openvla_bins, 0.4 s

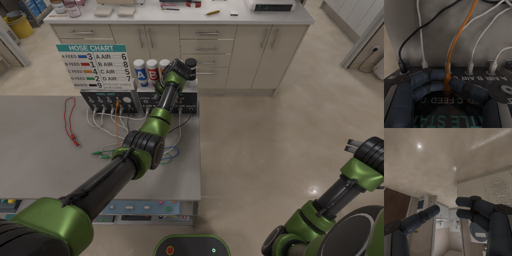R 583 71 632, 32 -8 95, -91 -30 28, 26, tips 0 -22 129, 12 21 131, -12 21 130. L -119 -111 915, 1 51 86, -100 -8 6, 4, tips 0 10 126, 12 -11 130, -12 -12 131. Base. Head 0 54. Camera 1616, 0 -58 -81

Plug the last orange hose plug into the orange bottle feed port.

128 127 129 128 128 128 53 128 128 128 128 128 128 128 128 128 128 136 123 128 128 128 0 128 128 128 128 128 128 128 128 128 128 128 128 128 128
